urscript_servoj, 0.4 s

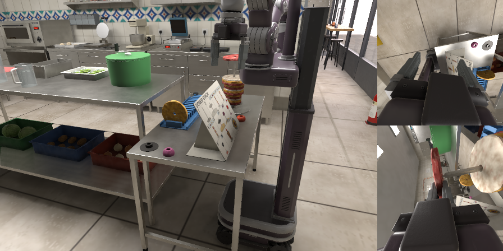R joints 107 38 39 107 -127 -84 87, 189 -372 1055, 93 36 -6, -6 -2 -100, 15. L joints 77 6 -10 133 0 45 -9, 125 477 1169, 2 10 -99, 93 -36 -1, 94. Torso joints 791. Base. Camera -49 1300 1328, 33 -85 -41, -94 -35 -3
servoj([1.8602, 0.6614, 0.6855, 1.8682, -2.2236, -1.4658, 1.5182]) # right
rq_move(215) # right
servoj([1.3501, 0.1075, -0.1801, 2.3184, 0.0030, 0.7934, -0.1556]) # left
rq_move(0) # left
set_torso([0.791])
set_base([0.000, 0.000, 0.0000])

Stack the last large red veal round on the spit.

servoj([1.8641, 0.9240, 0.7162, 1.6636, -2.2126, -1.4193, 1.4496]) # right
rq_move(255) # right
servoj([1.3504, 0.1082, -0.1798, 2.3183, 0.0031, 0.7923, -0.1559]) # left
